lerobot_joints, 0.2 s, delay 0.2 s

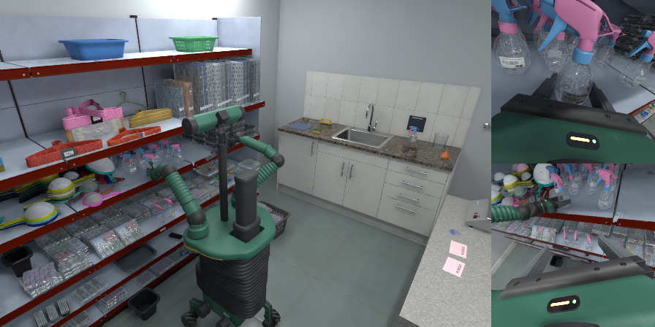R joints 130 58 140 122 -22 53 165, 390 -246 1181, 71 39 -59, 47 -88 0, 110. L joints 0 40 15 85 138 23 26, 773 -21 1045, 84 -49 -23, -50 -87 -1, 69. Torso joints 535. Base. Camera -1049 1117 2021, 57 -70 -42, -77 -63 0
{"right_j1.pos": 129.6, "right_j2.pos": 58.3, "right_j3.pos": 140.0, "right_j4.pos": 121.8, "right_j5.pos": -22.0, "right_j6.pos": 53.3, "right_j7.pos": 165.1, "right_grip.pos": 100, "left_j1.pos": -0.5, "left_j2.pos": 40.1, "left_j3.pos": 14.6, "left_j4.pos": 85.1, "left_j5.pos": 137.7, "left_j6.pos": 23.0, "left_j7.pos": 25.8, "left_grip.pos": 63, "t1.pos": 535.1, "forward.pos": 0.0, "left.pos": 0.0, "turn_left.pos": 0.0}

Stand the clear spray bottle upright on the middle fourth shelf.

{"right_j1.pos": 129.5, "right_j2.pos": 58.3, "right_j3.pos": 140.0, "right_j4.pos": 121.8, "right_j5.pos": -22.0, "right_j6.pos": 53.3, "right_j7.pos": 165.1, "right_grip.pos": 100, "left_j1.pos": -0.4, "left_j2.pos": 40.2, "left_j3.pos": 14.7, "left_j4.pos": 84.9, "left_j5.pos": 137.3, "left_j6.pos": 22.8, "left_j7.pos": 26.0, "left_grip.pos": 100, "t1.pos": 535.1, "forward.pos": 0.1, "left.pos": 0.2, "turn_left.pos": 0.0}
